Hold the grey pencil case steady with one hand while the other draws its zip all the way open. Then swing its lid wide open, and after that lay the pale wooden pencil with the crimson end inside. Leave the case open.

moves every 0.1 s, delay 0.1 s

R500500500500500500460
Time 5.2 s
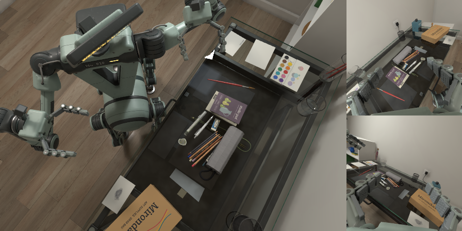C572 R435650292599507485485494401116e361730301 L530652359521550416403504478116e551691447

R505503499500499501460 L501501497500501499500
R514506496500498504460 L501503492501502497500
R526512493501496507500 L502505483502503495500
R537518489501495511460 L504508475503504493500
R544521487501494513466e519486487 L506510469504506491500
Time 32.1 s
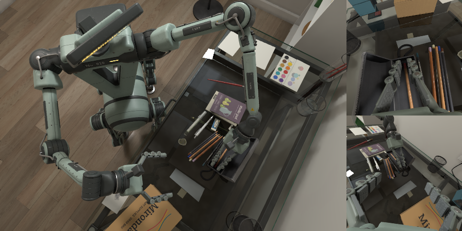C572 R499680264581557513516500401116e391699286 L549719276457571444420499560018e556632381

L502475508500500500540
L501466514500500500540e488481518
L499463522500500500540e484478525
L497463529500500500540e483479532
L496466534500500500540e484483537
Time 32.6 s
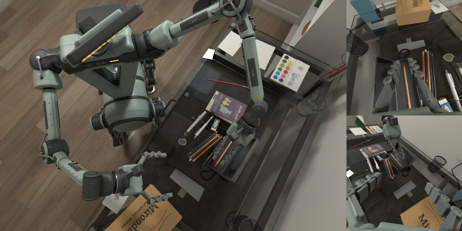C572 R499680264581557514516500401116e391699286 L549704282458571443420500560029e551624390

L495470535500501500540e488492541
L496478528501501500540e493498533
L497486519501500500540e496501522
L498493509501500500540
L499499503501501500540
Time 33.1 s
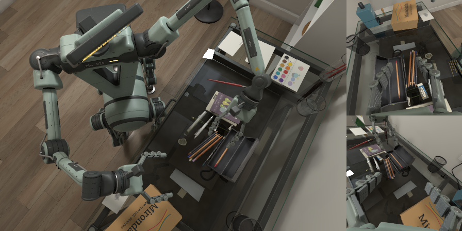C572 R499680264581557514516500401116e391699286 L547689298458571443419500559075e545620409

L500500499500501500528
L500500499
hold
hold
hold
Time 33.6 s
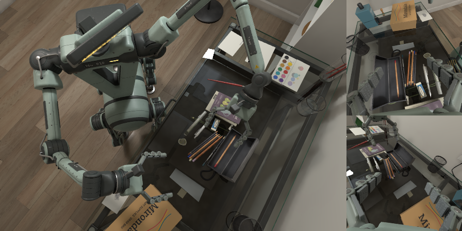C572 R499680264581557513516500401116e391699286 L547689299458571443420500560116e545620410

hold
hold
hold
hold
hold
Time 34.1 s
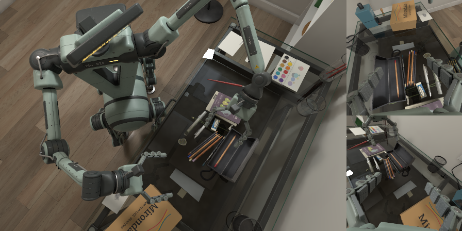C572 R499680264581557513516500401116e391699286 L547689299458571443420500560116e545620410

hold
hold
hold
hold
hold
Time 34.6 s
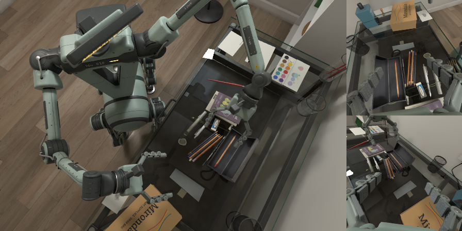C572 R499680264581557513516500401116e391699286 L547689299458571443420500560116e545620410

done
